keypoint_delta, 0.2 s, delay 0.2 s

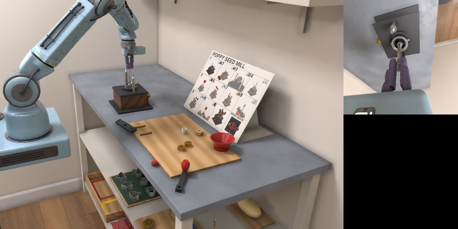R -191 444 1560, 0 100 -1, -91 -1 -41, 9. Camera 644, 1 40 92, 100 -2 0

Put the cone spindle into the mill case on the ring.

R499497500510499504488499494
